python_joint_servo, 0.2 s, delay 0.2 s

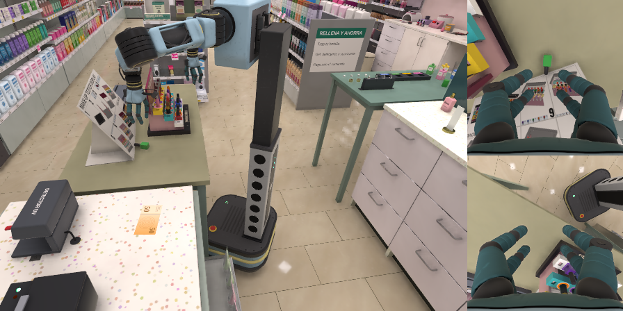R joints 95 57 -126 114 78 -60 -90, 402 -244 1035, 1 0 -100, -86 51 -1, 52, tips 18 -34 131, 19 34 131, -19 34 131, -19 -34 131. L joints 89 71 -117 119 74 -66 -25, 386 294 1050, 2 2 -100, -23 97 1, 38, tips 18 27 132, 19 -27 131, -19 -27 131, -19 27 131. Torso joints 928. Base. Camera -334 1146 1610, 26 -77 -58, -94 -34 3
right.servo_j([1.650, 0.993, -2.192, 1.985, 1.359, -1.043, -1.564])
right.gripper.move(0.052)
right.move_thumb(0.018, -0.034, 0.131)
right.move_index(0.019, 0.034, 0.131)
right.move_middle(-0.019, 0.034, 0.131)
right.move_ring(-0.019, -0.034, 0.131)
left.servo_j([1.562, 1.235, -2.049, 2.071, 1.288, -1.147, -0.435])
left.gripper.move(0.038)
left.move_thumb(0.018, 0.027, 0.132)
left.move_index(0.019, -0.027, 0.131)
left.move_middle(-0.019, -0.027, 0.131)
left.move_ring(-0.019, 0.027, 0.131)
torso.move(0.928)
base.move(0.000, 0.000, 0.000)

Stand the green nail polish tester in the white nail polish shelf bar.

right.servo_j([1.650, 0.995, -2.192, 1.987, 1.359, -1.044, -1.564])
left.servo_j([1.369, 1.092, -2.094, 1.824, 1.240, -0.921, -0.529])
